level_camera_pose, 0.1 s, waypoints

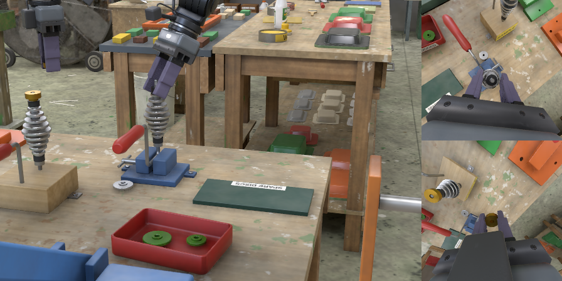R -333 281 1289, 0 100 0, -47 0 88, 27. L -113 327 1261, -43 87 -25, -50 0 87, 38. Base. Camera 513, 0 33 94, 100 0 0
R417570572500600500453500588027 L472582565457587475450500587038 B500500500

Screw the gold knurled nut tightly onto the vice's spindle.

R417570572500600500453500588000 L472577565457587476451500587038
